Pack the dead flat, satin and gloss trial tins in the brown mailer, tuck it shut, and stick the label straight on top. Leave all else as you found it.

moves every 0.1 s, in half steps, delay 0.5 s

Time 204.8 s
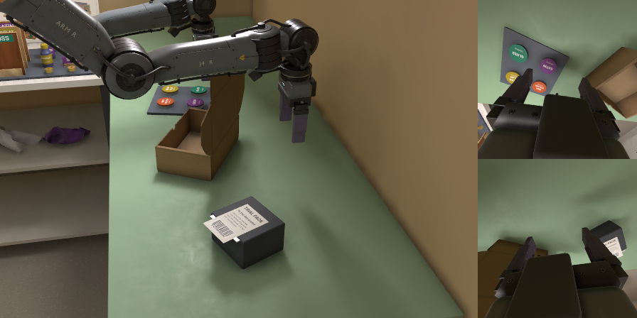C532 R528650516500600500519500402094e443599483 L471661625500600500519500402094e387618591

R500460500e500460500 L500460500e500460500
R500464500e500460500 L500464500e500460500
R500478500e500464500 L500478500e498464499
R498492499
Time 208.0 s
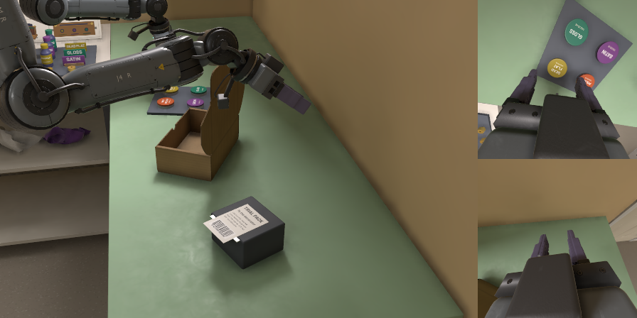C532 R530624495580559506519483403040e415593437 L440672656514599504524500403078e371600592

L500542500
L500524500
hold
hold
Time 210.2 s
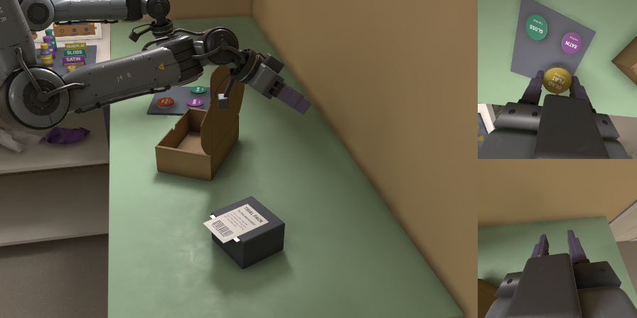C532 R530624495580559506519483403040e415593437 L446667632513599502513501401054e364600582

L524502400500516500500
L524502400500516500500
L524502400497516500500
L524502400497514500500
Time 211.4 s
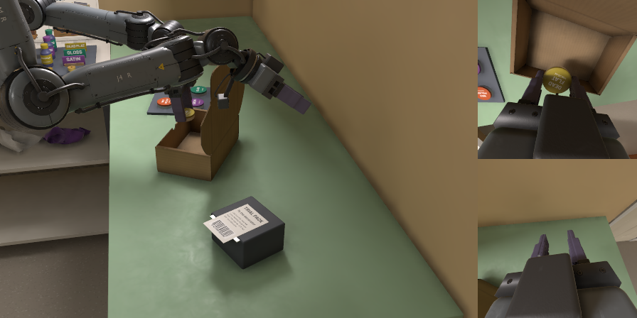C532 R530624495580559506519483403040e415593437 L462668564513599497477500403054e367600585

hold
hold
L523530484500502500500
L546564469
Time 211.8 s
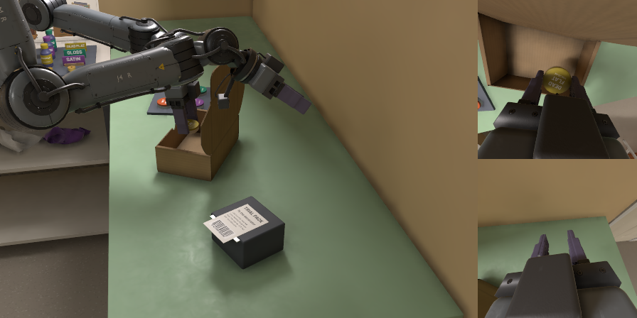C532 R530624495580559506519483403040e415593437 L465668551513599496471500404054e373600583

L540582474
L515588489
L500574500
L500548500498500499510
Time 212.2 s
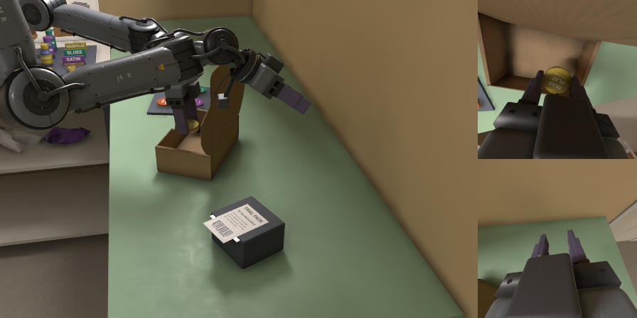C532 R530624495580559506519483403040e415593437 L465668551513599496471500404054e373600583

L500526500
L498512499
hold
hold
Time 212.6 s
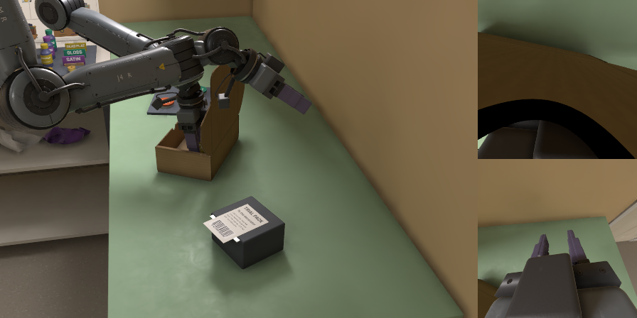C532 R530624495580559506519483403040e415593437 L472686546513599496470500405054e386598579

hold
hold
hold
hold
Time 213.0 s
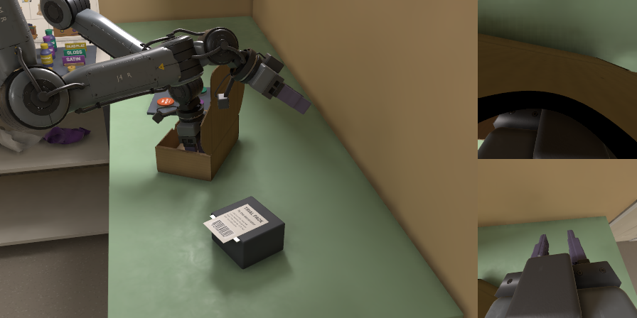C532 R530624495580559506519483403040e415593437 L472693546513599495470500405064e389597578

L497450508
L494400515500500500514
L489388526
L490400539502498501500
L488436572502488501500
L489472602500478500500
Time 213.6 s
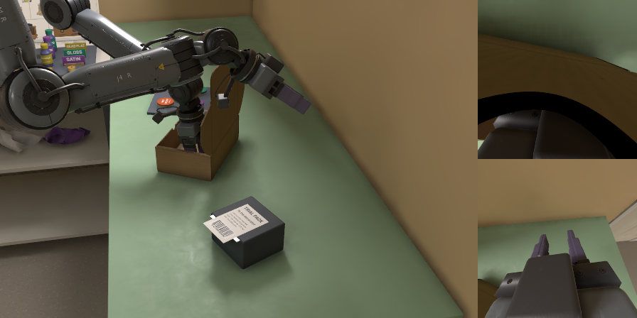C532 R530624495580559506519483403040e415593437 L472691546513599495470500405064e389597578

L488496618500476500500
L491506618502478501500
L490508618502476501500
L489508617500476500500
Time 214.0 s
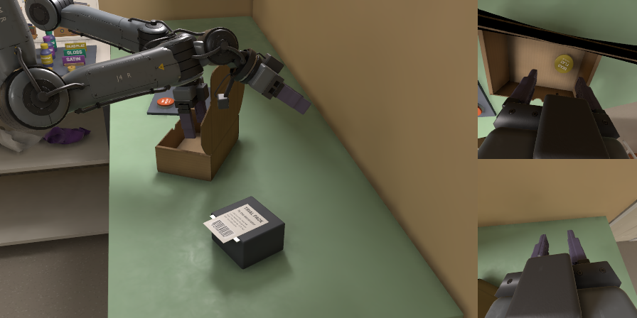C532 R530624495580559506519483403040e415593437 L470668553514599496472500404078e378600582

L489510617500478500500
L491510618500478500500
L491508618502476501500
L490508615502476501500
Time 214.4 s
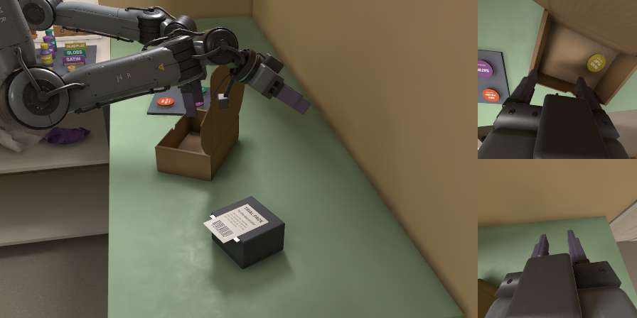C532 R530624495580559506519483403040e415593437 L468668579514599499490500401078e371600585

L492508616501478498500
L492506609501480498500
L493504566502486501500
L498500520
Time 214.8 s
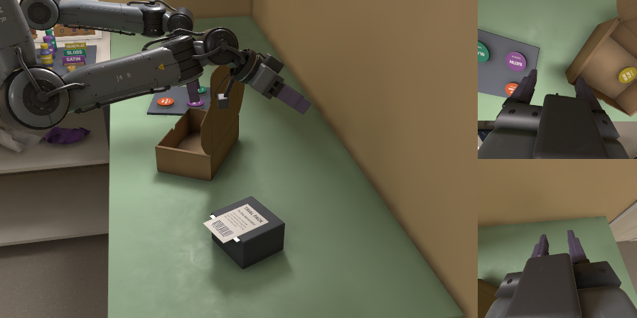C532 R530624495580559506519483403040e415593437 L465670606514599500508499400078e371600585

hold
hold
L500544500
L500584497
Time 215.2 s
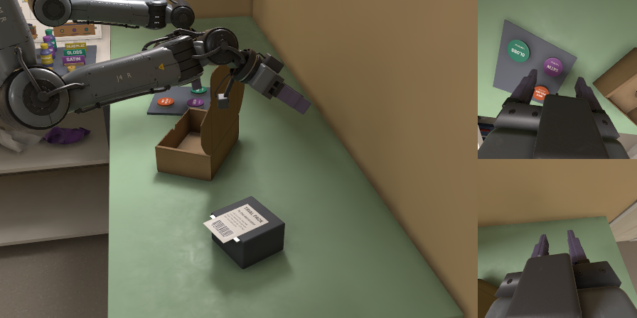C532 R530624495580559506519484403040e415593437 L464671630514599503524500403078e375600590

L500582497
L500564500501500498462
L500542500
L498524499
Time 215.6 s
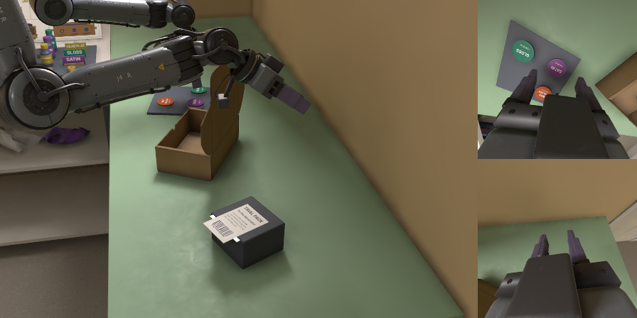C532 R530624495580559506519483403040e415593437 L464672631514599504525500403078e376600591

L500510500
L500504500
hold
hold
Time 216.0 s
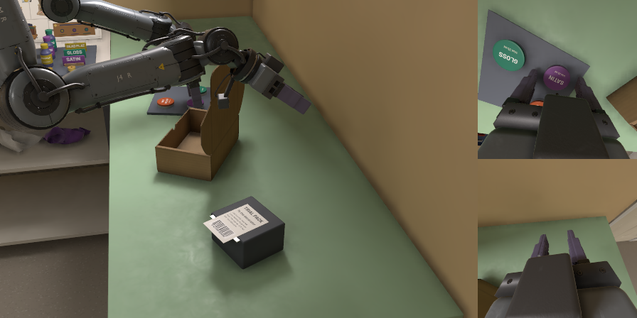C532 R530624495580559506519483403040e415593437 L463689630513599504525500403078e380598595

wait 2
L501458498
L500414497
L501402488
L504410473499502502500
L509434445499514502500
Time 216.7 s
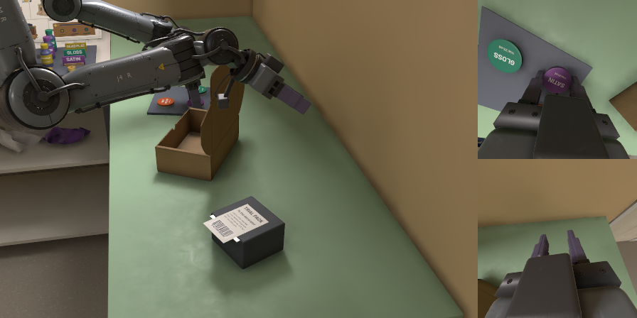C532 R530624495580559506519483403040e415593437 L463691630514599504525500403054e381598596

L509460421499526502500
L511484405500530500500
L512498399500528500500
L514504400500528500500
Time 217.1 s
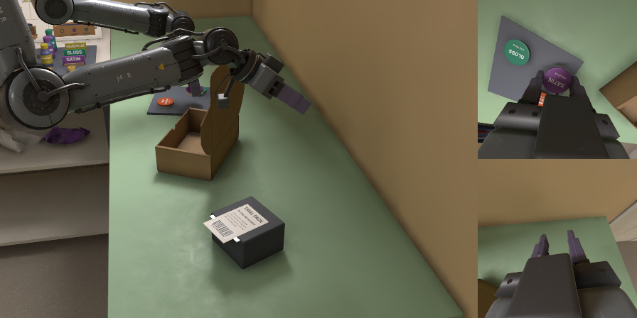C532 R530624495580559506519484403040e415593437 L463677629514599504525500403054e376599592

L514504400497528500500
L512504399497528500500
L512504399500528500500
L513504402500526500500
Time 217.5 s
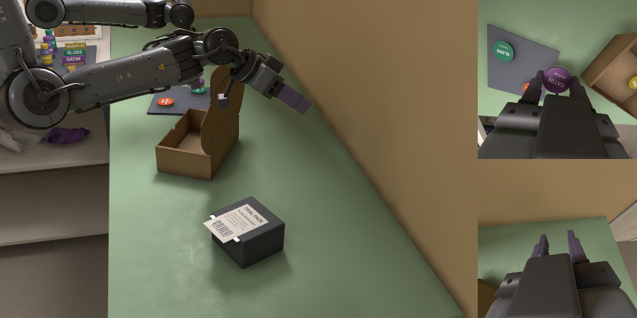C532 R530624495580559506519483403040e415593437 L465667613514599502509501400054e372600587

L512502406498524499500
L509500443498516499500
L503500482
L499500502
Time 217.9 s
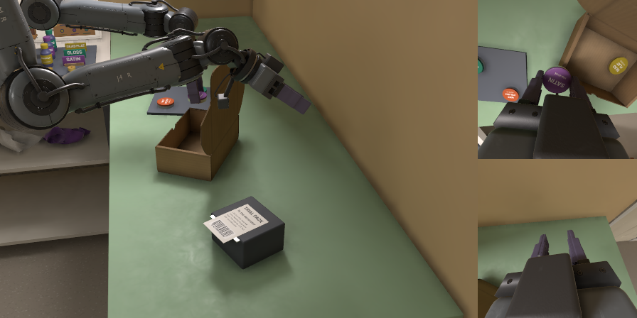C532 R530624495580559506519483403040e415593437 L468668590514599498487500401054e372600585

hold
L504506501
L533530501
L558558501
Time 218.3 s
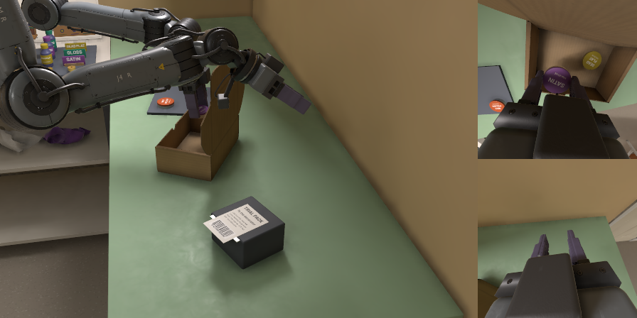C532 R530624495580559506519483403040e415593437 L471668572514599496470500405054e374600584

R503498500 L549578500
L522588501
L503574500
L500550500500500500510
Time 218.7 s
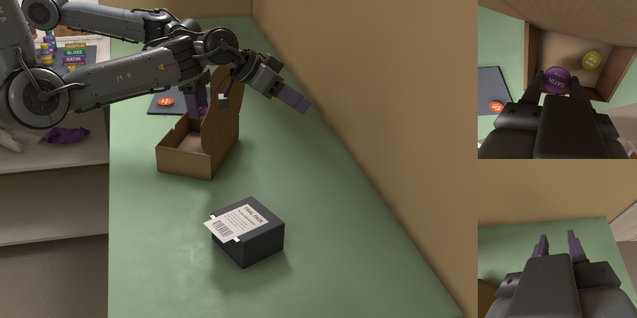C532 R530624495580559506519483403040e415593437 L471669572513599496470500405054e375600584

L500526500
L500510500
hold
L500500500
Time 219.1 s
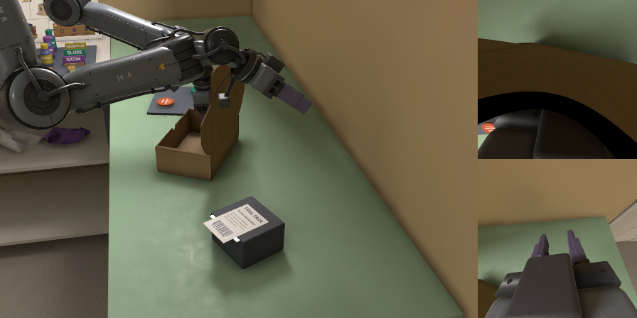C532 R530624495580559506519483403040e415593437 L480685572513599496470500405054e390597585

hold
hold
hold
hold
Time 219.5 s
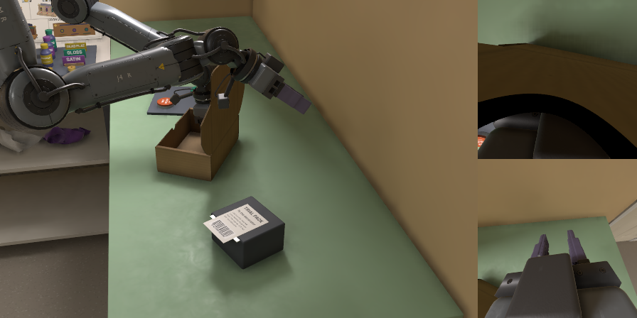C532 R530624495580559506519483403040e415593437 L480693572513599496470500405054e394596585

L493450495
L486398495500500500514
L480386508500498500500
L480398528500496500500
L482436568500488500500
L481478604500478500500
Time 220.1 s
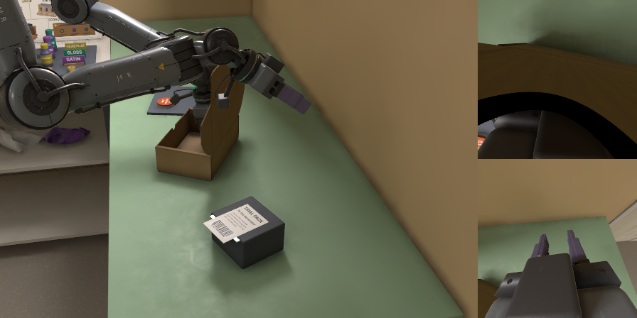C532 R530624495580559506519483403040e415593437 L480691572513599496470500405064e393596585

L479500620502476501500
L481506621502478501500
L483508622500478500500
L482510619500476500500
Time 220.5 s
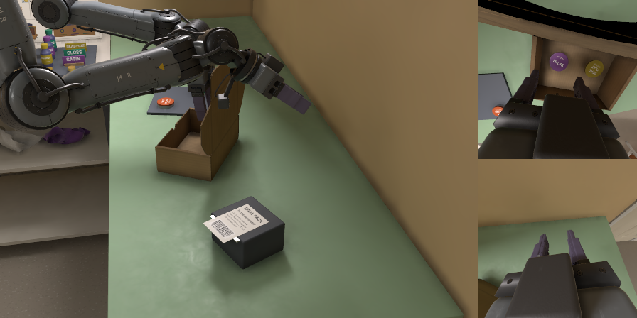C532 R530624495580559506519483403040e415593437 L476668576514599496473500404078e381599585

L482510619500476500500
L482508619500478500500
L482506619502478501500
L482508619502478501500
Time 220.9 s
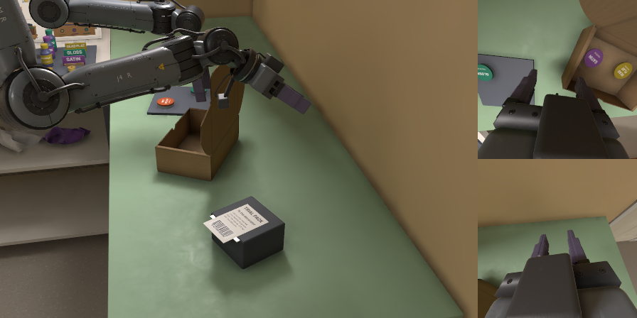C532 R530624495580559506519483403040e415593437 L472668602514599499490500401078e377600587

L485508619500478500500
L485506612500478500500
L490502566
L496500519503496500500
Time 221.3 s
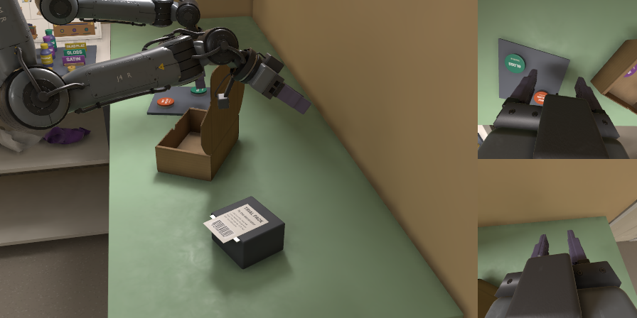C532 R530624495580559506519483403040e415593437 L468670629514599500508499400078e379599592

hold
hold
L500542500
L498584499
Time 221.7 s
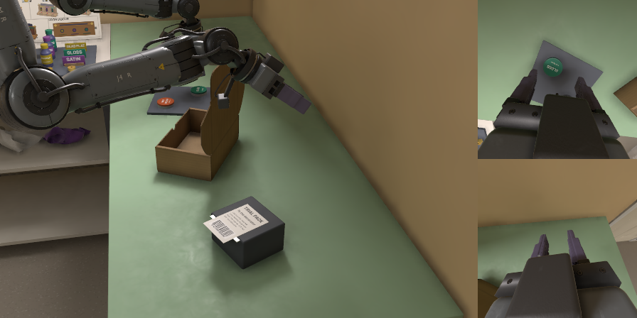C532 R530624495580559506519484403040e415593437 L465671654514599503524499403078e385596602

L498586496
L500564500500500500462
L500542500
L500524500
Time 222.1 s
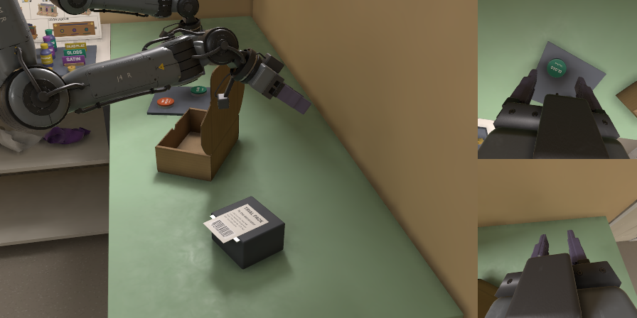C532 R530624495580559506519483403040e415593437 L465672654514599504524500403078e385596603

hold
L500502500
hold
hold
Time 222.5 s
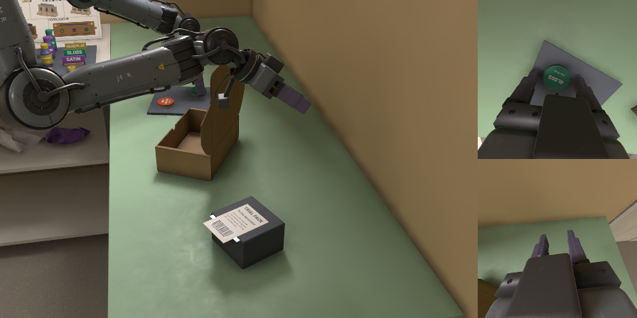C532 R530624495580559506519483403040e415593437 L464689654513599503524500403078e390593608

hold
hold
L501458498
L501414496
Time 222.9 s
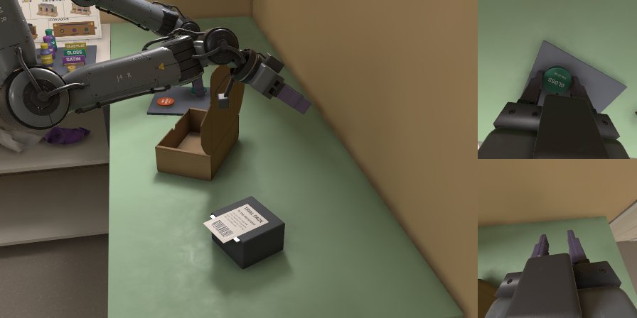C532 R530624495580559506519483403040e415593437 L464691654513599504524500403055e392592609

L500402490
L500410476500502500500
L502432445500510500500
L503460419499516502500
L505484403499518502500
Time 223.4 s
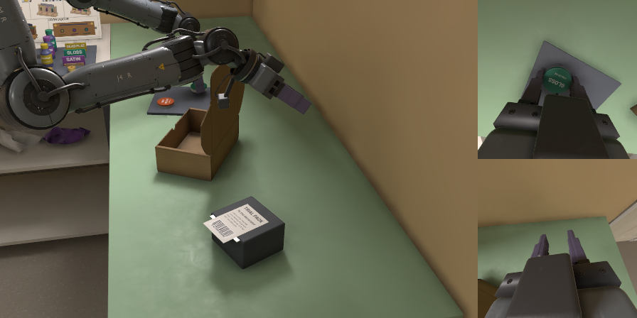C532 R530624495580559506519483403040e415593437 L465685654514599504524500403054e390593608

L505498399500518500500
L502502399498518499500
L504502400498518499500
L506502401500516500500
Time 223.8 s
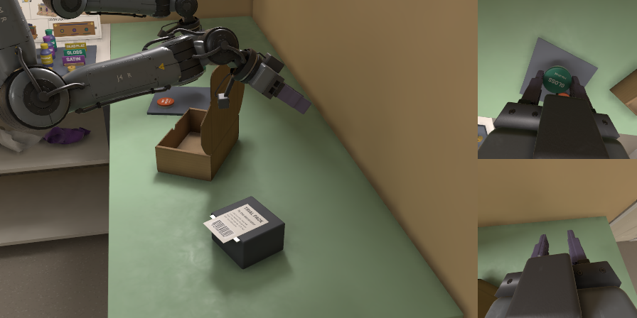C532 R530624495580559506519484403040e415593437 L465668645514599503519500402054e382597599

L505502399500516500500
L502504399500518500500
L504502400498518499500
L504502400497518500500
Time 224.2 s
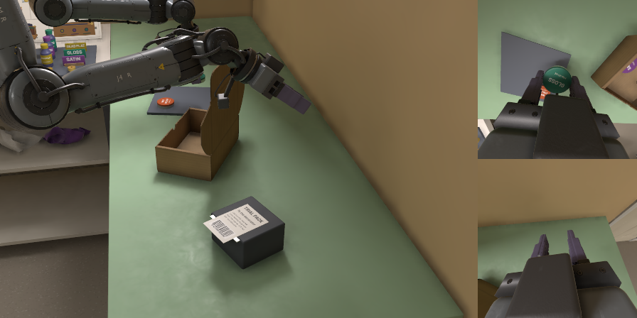C532 R530624495580559506519483403040e415593437 L465667623514599501506500400054e376600590

L505502399499518502500
L505502399500516500500
L504502400500516500500
L504502400500518500500
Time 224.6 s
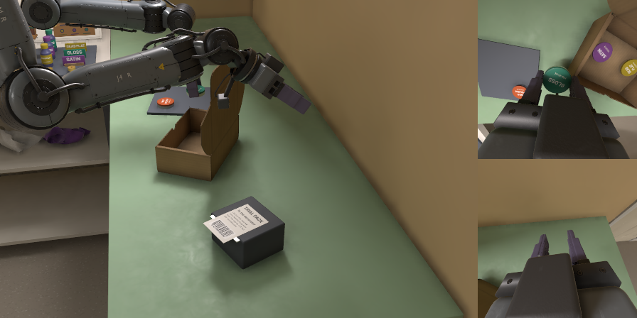C532 R530624495580559506519483403040e415593437 L466667600514599500492501400054e371600587

L504502407498516499500
L500502444498510499500
L500500483
hold
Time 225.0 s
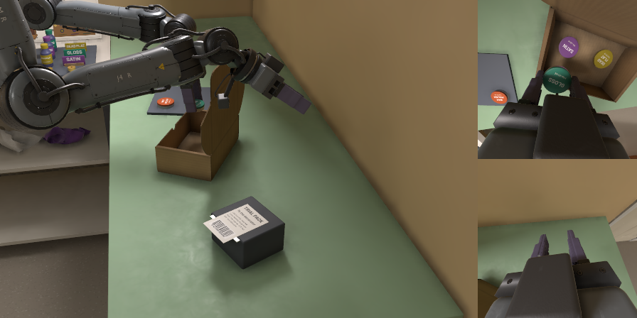C532 R530624495580559506519483403040e415593437 L467668577514599498479500402054e370600586

hold
L494540501
L489578505
L489588505
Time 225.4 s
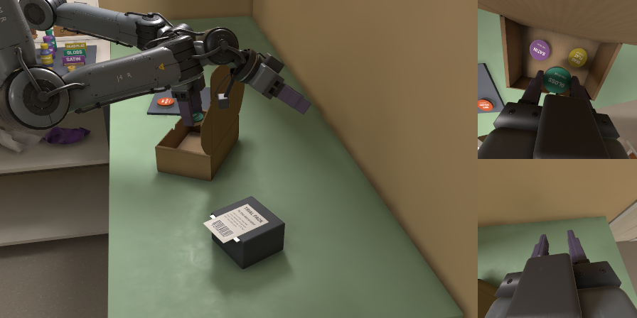C532 R530624495580559506519483403040e415593437 L467668562514599496470500405054e373600585

L496584502
L500564500
L500542500500500500510
L499522502
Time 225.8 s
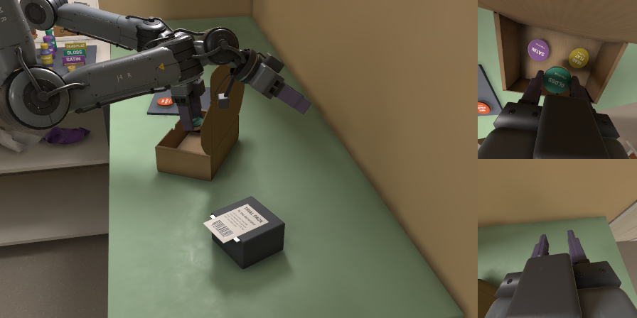C532 R530624495580559506519483403040e415593437 L467674562513599496470500405054e373600585

L500508500
L500502500
hold
hold
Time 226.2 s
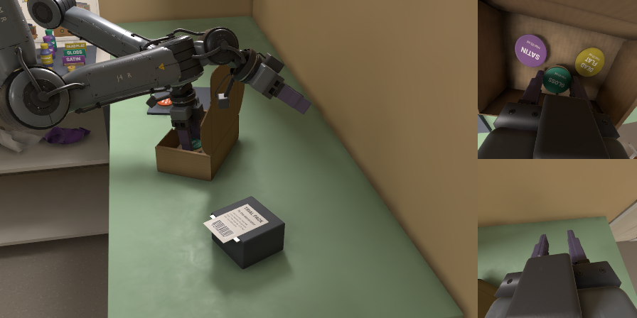C532 R530624495580559506519483403040e415593437 L466691562513599496470500405054e378600586

hold
hold
hold
Le511496522
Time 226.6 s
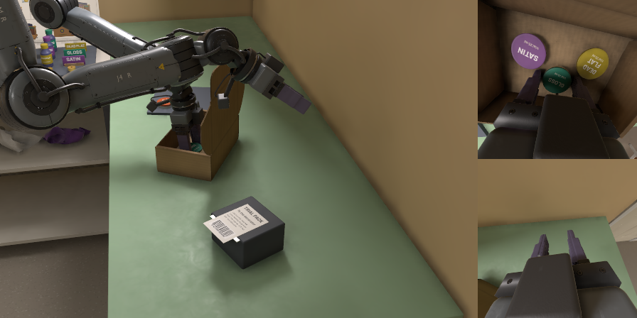C532 R530624495580559506519483403040e415593437 L466693562513599496470500405064e379599586

Le520494541
Le525492542
Le525490537
L501500498e529488535
Le532486535
Le533484533
Le534482531
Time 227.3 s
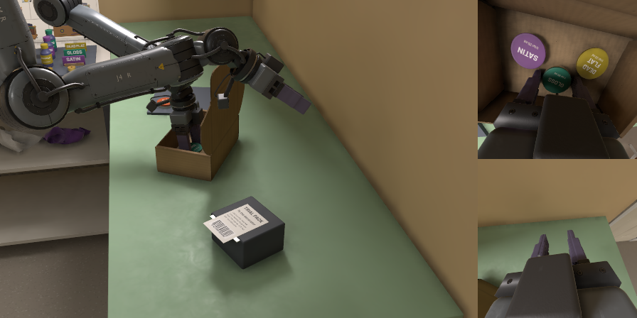C532 R530624495580559506519483403040e415593437 L466693562514599496470500405064e382599591

Le535480530
Le538480526
Le539478525
Le540476523
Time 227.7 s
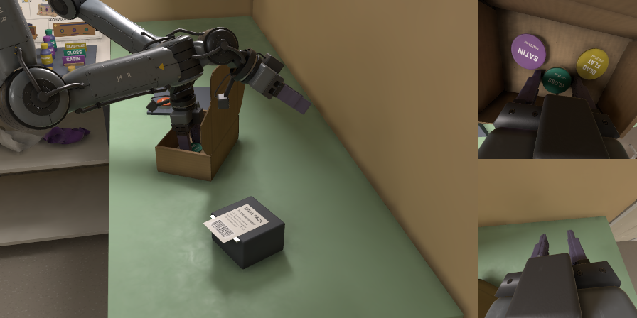C532 R530624495580559506519483403040e415593437 L466693562514599496470501405064e388596599

Le541474519
Le540472516
Le541472514
Le541472512
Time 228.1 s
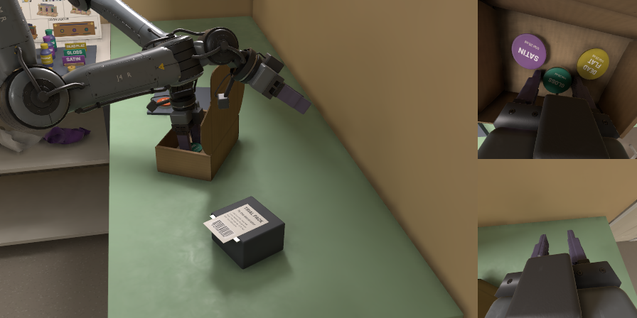C532 R530624495580559506519483403040e415593437 L466693562514599496470500405064e396592605

Le541470507
L500496497500500500476e540468506
L501460498500506500500e529466528
L501416498499516502500e516462550
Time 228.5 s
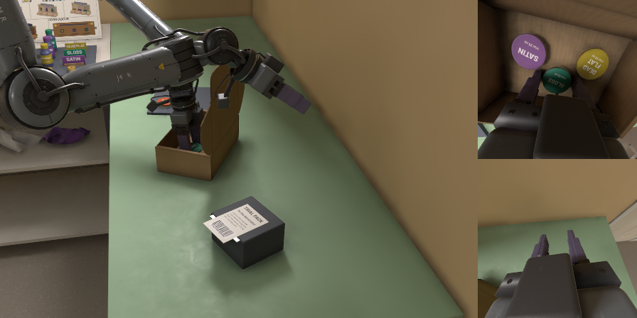C532 R530624495580559506519483403040e415593437 L466693562514599496470500405064e405586609

L503398502499534502500e514456554
L504402501500550500500e519452545
L511412508498558499500e522448542
R497502500 L516420523497560500500
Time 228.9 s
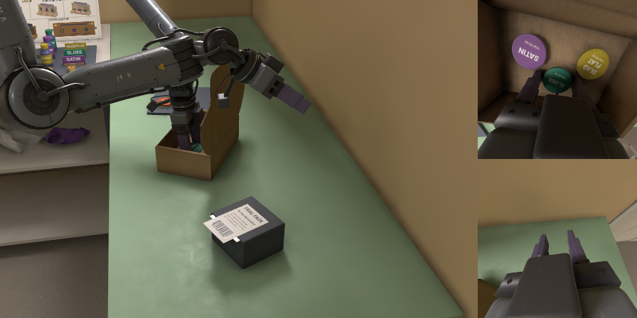C532 R530624495580559506519483403040e415593437 L466692562514599496470501405064e414580611

R464518502502480501500 L521428547499560502500
R420540503503456507500 L527436566500558500500
R392554500503444510500 L529442574497558500500
R387554504506440509500 L536444584497558500500
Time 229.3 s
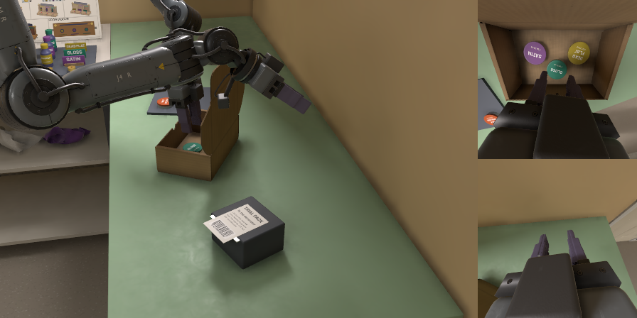C532 R530624495580559506519483403040e415593437 L466673562513599493448500414040e418570622

R392550507505438511500 L540444589498558499500
R395550510505440511500 L539446584498558499500
R399548519505444511500 L549454566500558500500
R399548529505446511500 L563464546500556500500e550452471
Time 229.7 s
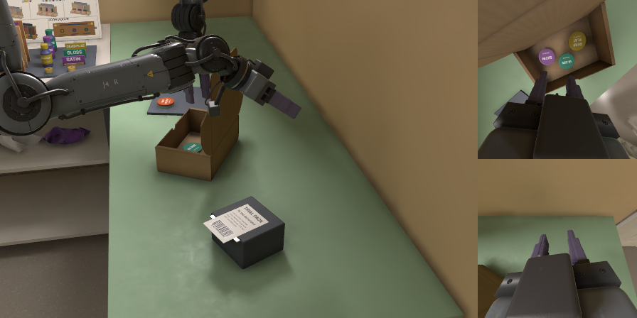C532 R522628495577561519535485407040e407593430 L471656572508599487416500446040e421558632

R409548553503446510500 L585482508498550499500e573464431
R419546580503450510500 L599498474500540500500e590476385
R448528564503466507500 L572502470501524498500e567484405
R478510524 L531500487501510498500
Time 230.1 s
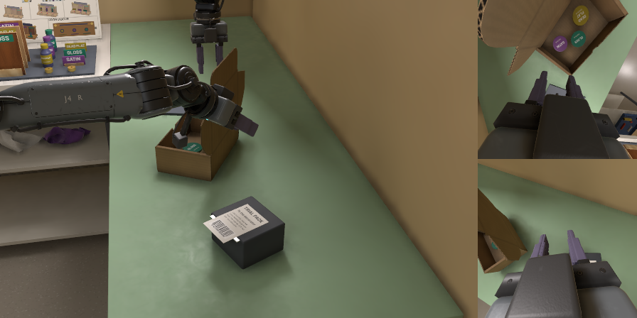C532 R498639497557564551572491431040e398586415 L479644591502599483401500488040e422546639

hold
hold
hold
hold
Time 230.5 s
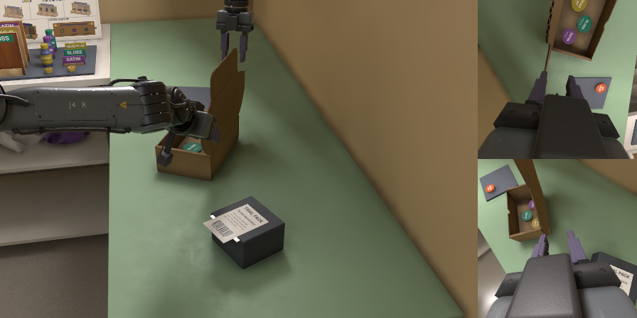C532 R478650509528566570593499464040e402585415 L496640594495598483403500526040e437538624

R504514515 L498522496
R508528530500500500460 L497544490500500500460
R510534539 L494550491
R510530534 L499544492
